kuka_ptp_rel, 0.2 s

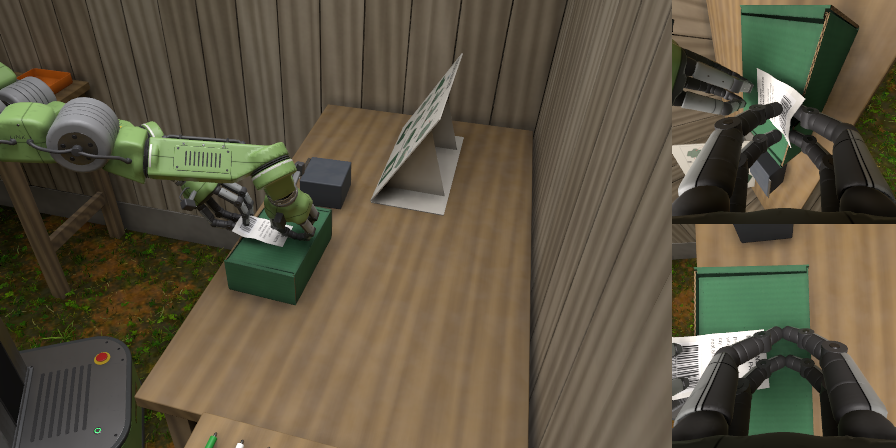R joints 8 41 30 10 49 -83 43, 716 -190 884, 26 37 -89, 83 -56 1, 0, tips 19 -8 145, 18 5 146, -18 7 144, -18 -5 144. L joints -37 -6 60 37 -1 -55 37, 603 -135 893, 67 -26 -69, -65 25 -72, 7, tips 18 13 146, 18 -10 146, -18 -10 146, -18 12 146. Torso joints 751. Base. Camera 534 -1131 1640, 21 76 -61, 96 -27 0

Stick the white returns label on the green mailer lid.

L: PTP_REL {A1 0.05, A2 0.31, A3 -0.22, A4 -0.19, A5 -0.03, A6 0.13, A7 -0.06}
L: GRIP(7.9)
